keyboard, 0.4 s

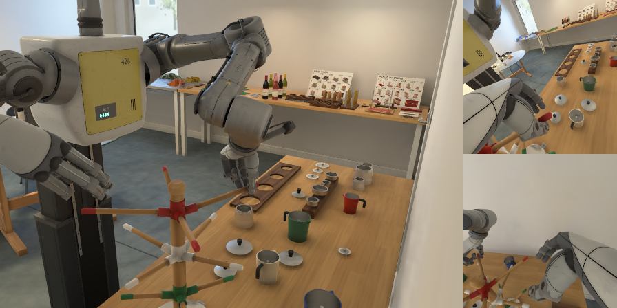R -220 235 513, 35 77 53, 83 1 -56, 58, tips 13 14 134, 26 88 136, 7 88 135, -11 43 71. L 47 368 789, 19 98 9, 42 1 -91, 26, tips 15 -31 134, 26 -74 135, 7 -74 135, -11 -44 72. Base. Camera 727, 1 34 94, 100 -2 0

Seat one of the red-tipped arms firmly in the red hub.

L> d3 r38 w13 k2 e2 l1 x14 thumb 0 3 2
